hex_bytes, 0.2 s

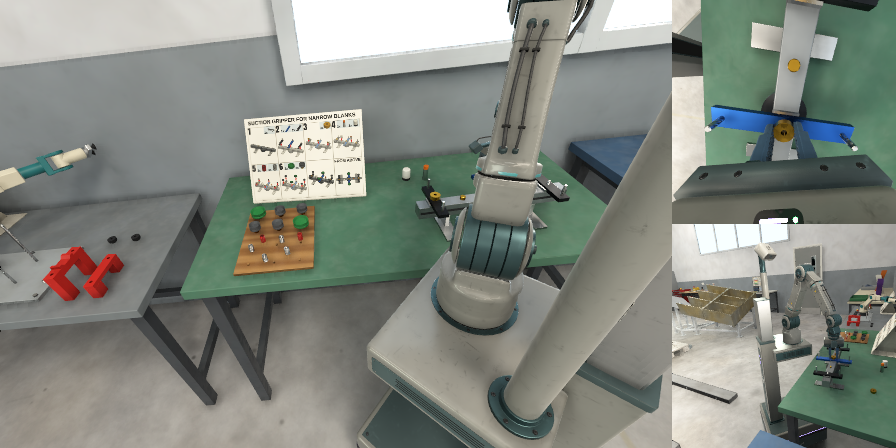R 409 533 773, 0 100 1, -33 0 94, 27. Base. Camera 1451, -6 63 77, 100 9 0

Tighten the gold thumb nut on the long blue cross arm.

8008008008077FCCB9FFF800800800
